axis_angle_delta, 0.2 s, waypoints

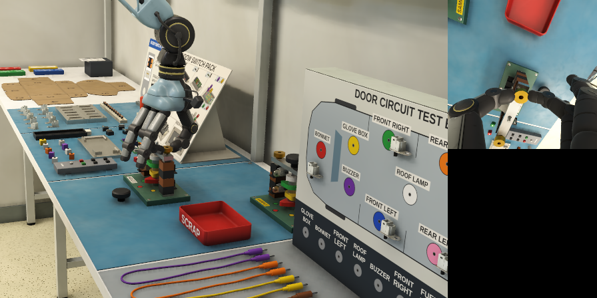R 643 22 123, -5 1 -100, -98 -19 5, 21, tips 0 -25 158, 30 95 176, 0 19 160, -30 95 177. Base. Camera -37 -1268 564, 52 80 -28, 84 -54 4

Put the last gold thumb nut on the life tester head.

position: 0.0 0.0 0.4; rotation: -0.07 0.09 0.99 13.6; gripper: 2.1; thumb: 0.0 0.0 -0.1; index: 0.0 0.0 0.0; middle: 0.0 0.1 -0.1; ring: 0.0 0.0 0.0
base: 0.0 0.0 0.0
